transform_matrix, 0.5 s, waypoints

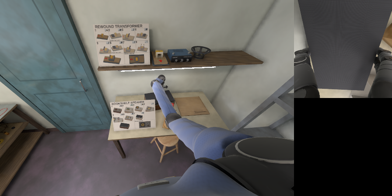R 914 -467 893, 1 0 -100, -99 14 -1, 152, tips 0 -103 169, 15 103 170, -15 104 170. Base. Head -20 44. Camera 136 -35 1754, 67 -24 -70, -34 -94 0
matrix: -0.138 -0.990 0.013 0.914 -0.990 0.138 0.003 -0.467 -0.005 -0.012 -1.000 0.893; gripper: 0.152; thumb: 0.000 -0.103 0.169; index: 0.015 0.103 0.170; middle: -0.015 0.104 0.170
base: 0.000 0.000 0.000
head: -0.346 0.776

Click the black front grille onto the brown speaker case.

matrix: -0.139 -0.990 0.014 0.913 -0.990 0.139 0.001 -0.466 -0.003 -0.014 -1.000 0.885; thumb: 0.000 -0.078 0.179; index: 0.015 0.083 0.178; middle: -0.015 0.087 0.177
